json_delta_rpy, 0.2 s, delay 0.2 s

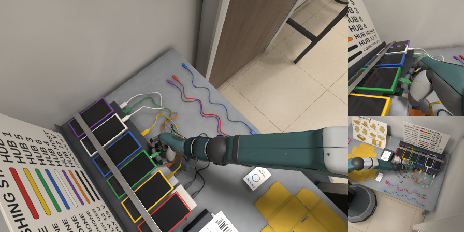R 647 538 99, 5 77 -63, 98 -15 -11, 1, tips 18 36 106, 19 58 108, 7 45 62. Base. Camera 538 502 719, 27 -16 -95, -64 -77 -5

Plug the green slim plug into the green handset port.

{"arm": {"position": {"x": -0.4, "y": -5.8, "z": 0.4}, "rotation": {"roll": -0.1, "pitch": -0.1, "yaw": -0.6}, "grip": 0.00, "thumb": {"thumb_x": -1.5, "thumb_y": -3.9, "thumb_z": 3.0}, "index": {"index_x": -0.8, "index_y": 3.3, "index_z": 2.1}}}
